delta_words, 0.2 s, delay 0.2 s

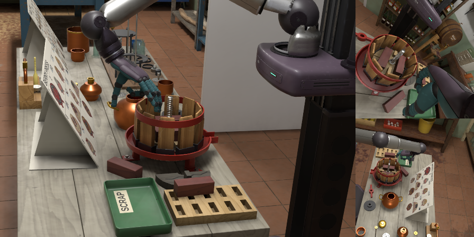R -87 603 1506, -3 99 -14, 100 2 -9, 66, tips 14 -6 124, 20 32 78, 4 118 123, -13 114 119, -30 108 100. Base. Camera 799, 2 39 92, 100 -6 0

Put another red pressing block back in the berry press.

R left 22 down 101 near 31 tipaway 3 cw 16 tipright 1t499500501i500500501r500500500 B500500500
